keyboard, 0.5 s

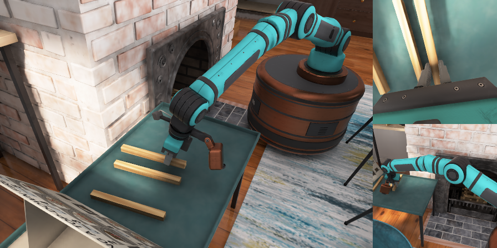R -36 607 614, -25 96 8, 32 0 95, 19. Base. Camera 1100, 2 60 80, 100 -3 0

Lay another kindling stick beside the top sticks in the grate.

> d28 r28 w99 i1 e16 j4 x9
